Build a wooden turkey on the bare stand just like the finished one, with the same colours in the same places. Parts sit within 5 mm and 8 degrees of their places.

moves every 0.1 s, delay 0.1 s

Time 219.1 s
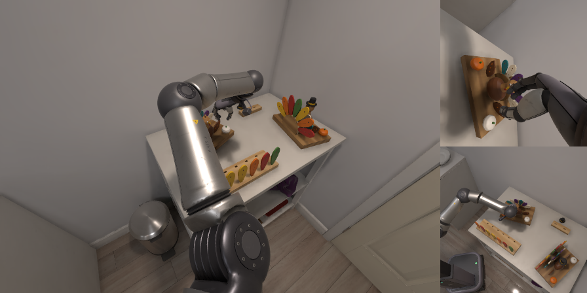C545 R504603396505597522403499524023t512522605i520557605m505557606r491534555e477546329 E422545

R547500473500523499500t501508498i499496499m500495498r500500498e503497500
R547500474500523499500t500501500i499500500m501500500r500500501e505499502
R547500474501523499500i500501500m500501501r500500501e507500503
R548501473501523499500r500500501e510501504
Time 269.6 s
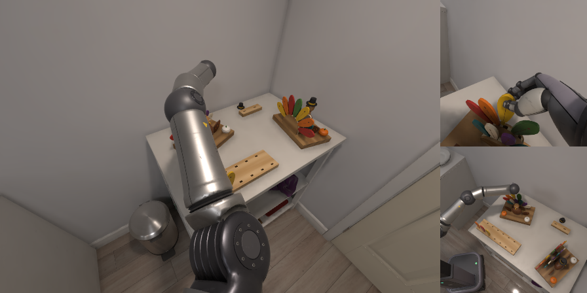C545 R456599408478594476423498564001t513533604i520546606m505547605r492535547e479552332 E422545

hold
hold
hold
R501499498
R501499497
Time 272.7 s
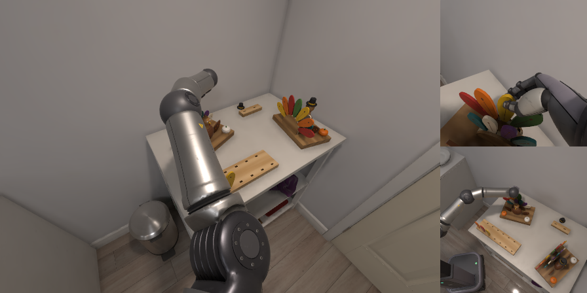C545 R459606410478596483427496568001t512533604i519546606m505547605r492536547e477552331 E422545

hold
Rt500507498i499495498m500497499
Rt501500500i500499500m500499500
Rt500499500i500502500m500502500
Rt500498500i500503500m500503500
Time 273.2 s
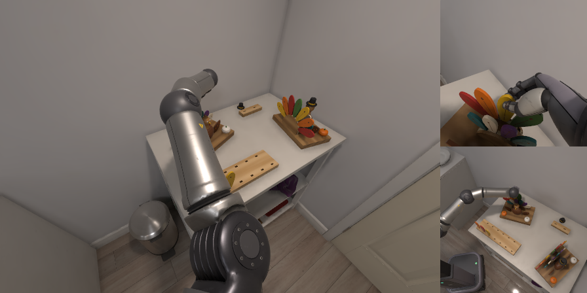C545 R459606411478596483427496568003t512531605i520546606m505547605r492536547e477552332 E422545

Rt500497500i500504500m500504500
Rt500494500i500508500m500507500r500499502
Ri500506500m500505500r500499504
Rr500499504
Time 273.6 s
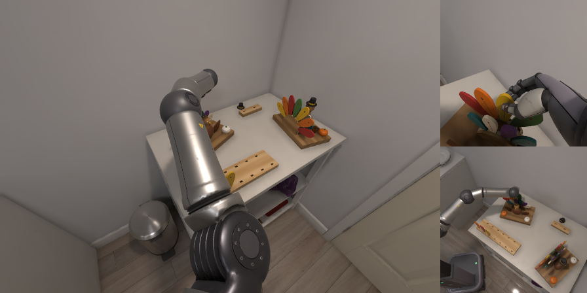C545 R459606411478596483427496568014t512527605i520553606m505553605r492535548e477552332 E422545

Rr500499505
Rr500499504
Rr500499503
Rt500499500r500500502
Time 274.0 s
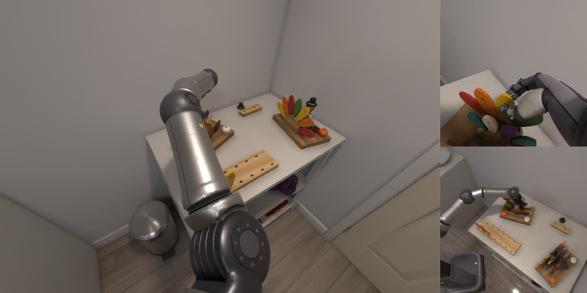C545 R459606411478596483427496568018t512524605i520555606m505555605r492534554e477552332 E422545

R500494498r500500501
R500485498
R499472497
R499462497
R499460497e502490496
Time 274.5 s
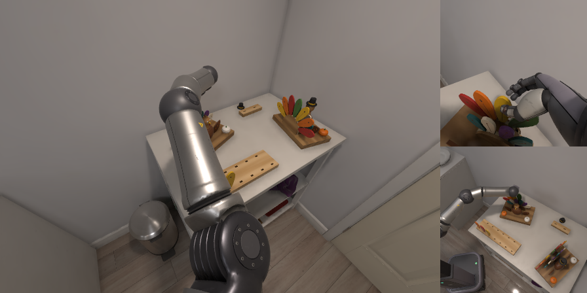C545 R459602410478596483427496568019t512524605i520555606m505555605r492534555e477550331 E422545

R500464498
R500475498
R500486499
hold
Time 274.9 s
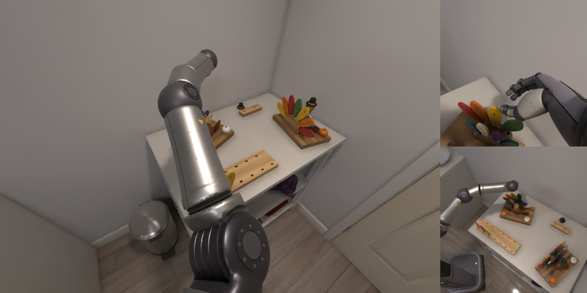C545 R458589410478596483427496568019t512524605i520555606m505555605r492534555e478547330 E422545

hold
hold
hold
B497498502
B492496506
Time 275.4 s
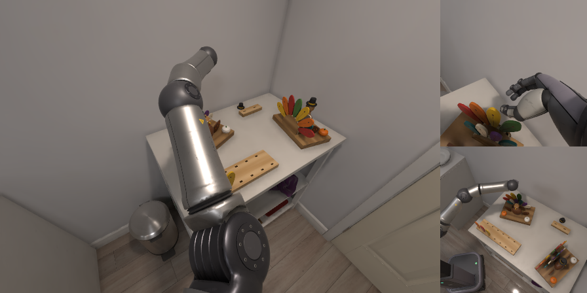C545 R458588410478596483427496568019t512524605i520555606m505555605r492534555e478546330 E422545

B485492510
B479489514
B474486518
B469483521
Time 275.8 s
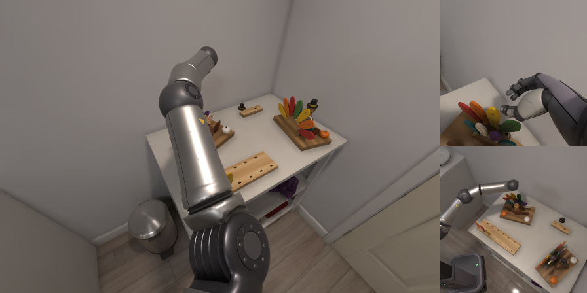C545 R459588410479596483427496568019t512524605i520555606m505555605r492534555e479546330 E422545

B464479525
B458477529
B454474532
B450472534
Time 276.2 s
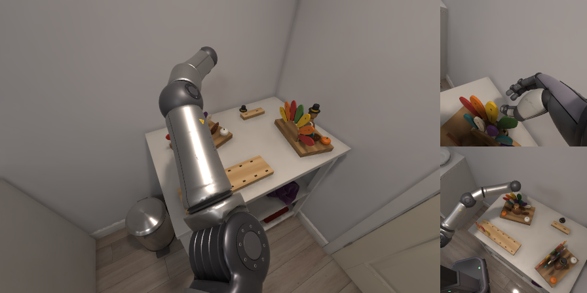C545 R459588410479596483427496568019t512524605i520555606m505555605r492534555e479546330 E422545

B447470537
B444468540
B441466542
B439464543
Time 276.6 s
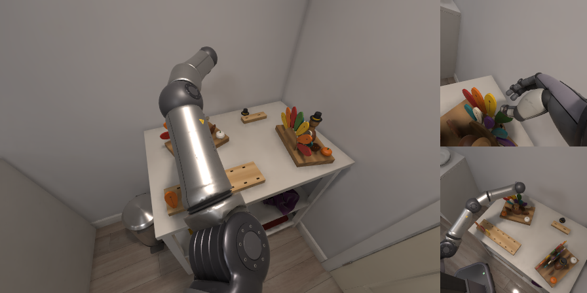C545 R459588410479596483427496568019t512524605i520555606m505555605r492534555e480546330 E422545

B437464544
B436463545
B435463545
B435462545
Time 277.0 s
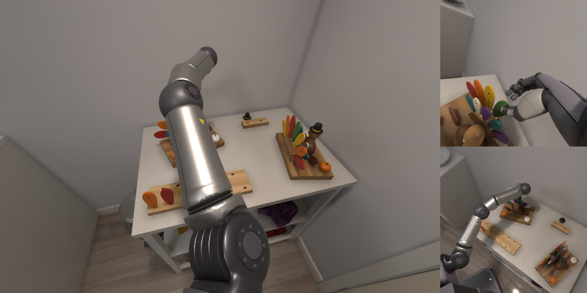C545 R458588410478596483427496568019t512524605i520555606m505555605r492534555e480546330 E422545

B436463545
B437463545
B438464543
R499499498 B440465542
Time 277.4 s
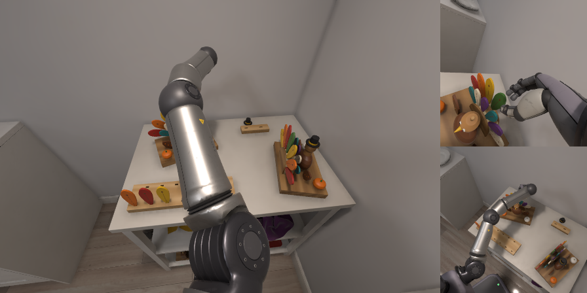C545 R458588410478596483427496568019t512524605i520555606m505555605r492534555e478546330 E422545

B443467540
B446469538
B450472535
B454474532
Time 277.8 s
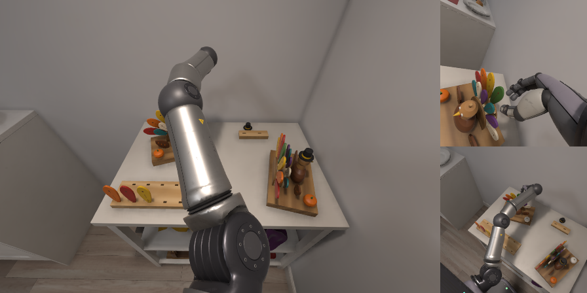C545 R458588410478596483427496568019t512524605i520555606m505555605r492534555e478546330 E422545

B458476529
B462479526
B467482523
B473485519
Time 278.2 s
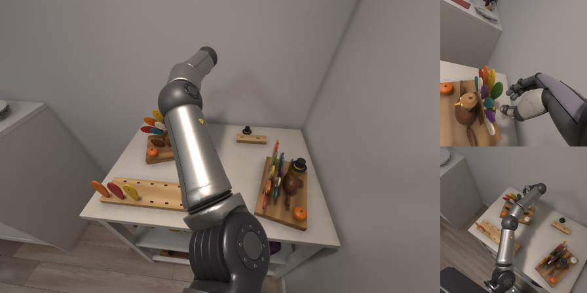C545 R458588410478596483427496568019t512524605i520555606m505555605r492534555e479546330 E422545

B479488515
B484492511
B490495507
hold
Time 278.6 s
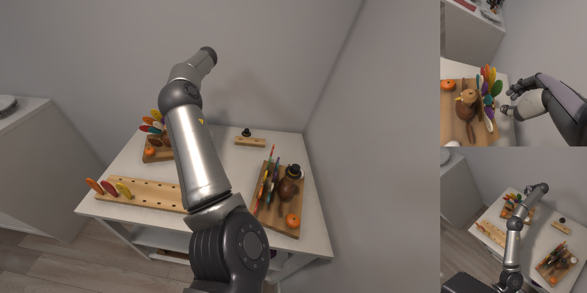C545 R458588410478596483427496568019t512524605i520555606m505555605r492534555e477546329 E422545

hold
hold
hold
hold
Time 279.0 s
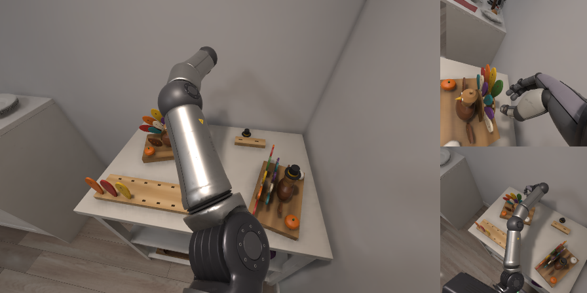C545 R458588410478596483427496568019t512524605i520555606m505555605r492534555e478546330 E422545

hold
hold
hold
Re498505501
Re492512502
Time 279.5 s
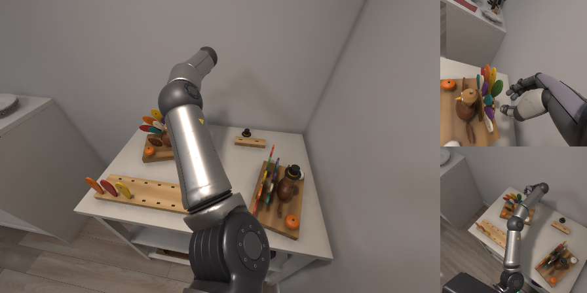C545 R458588410478596483427496568019t512524605i520555606m505555605r492534555e478546330 E422545

Re488520503
Re488524504
Re490526505
Re493527505
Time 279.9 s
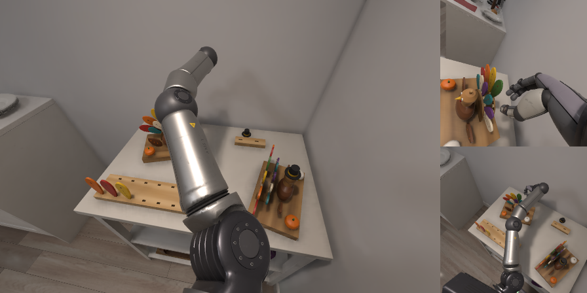C545 R459588410479596483427496568019t512524605i520555606m505555605r492534555e474551330 E422545

Re496528507
Re499528507
R495501493500502500500e489525500
R485503482501504499500e470520488
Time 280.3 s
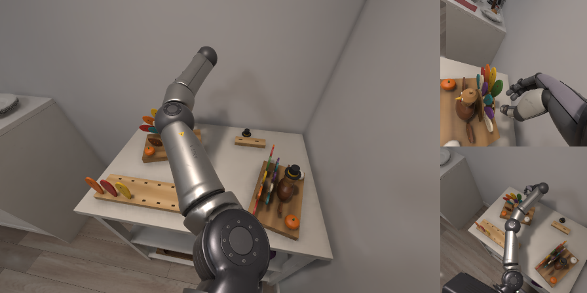C545 R459588410479596483427496568019t512524605i520555606m505555605r492534555e472561332 E422545

R472506468502508499500e448518470
R461507457502511497500e438519455
R456510449502514496500e437522444
R455510447502517496500e443524438
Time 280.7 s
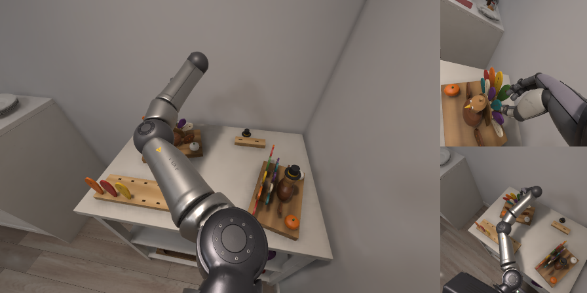C545 R451590401479597487433496574019t512524605i520555606m505555605r492534555e457568323 E422545

R456510447502519495500e452525432
R455509447501520495500e462525431
R454508447501520494500e471524430
R454508448501521494500e480524433
